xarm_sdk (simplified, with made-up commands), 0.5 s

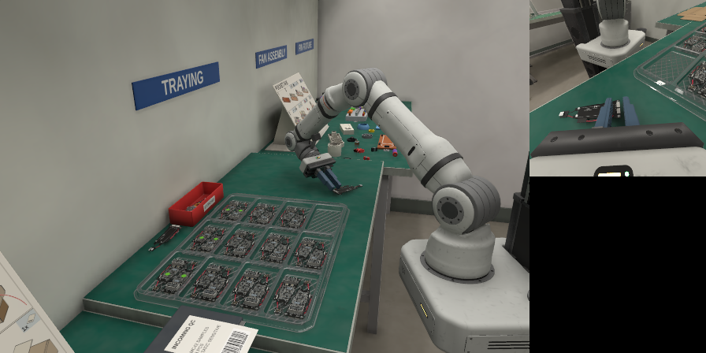R 308 -362 905, -49 72 -49, 83 56 0, 18. Base. Camera 490 873 1410, 3 -93 -35, -100 -2 -3
arm.set_servo_cartesian([308.1, -362.4, 904.9, -179.8, -60.5, 124.3])
arm.set_gripper_position(142)
base.move(0.0, 0.0, 0.0)

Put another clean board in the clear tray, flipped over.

arm.set_servo_cartesian([308.1, -362.3, 897.7, -179.8, -60.6, 123.7])
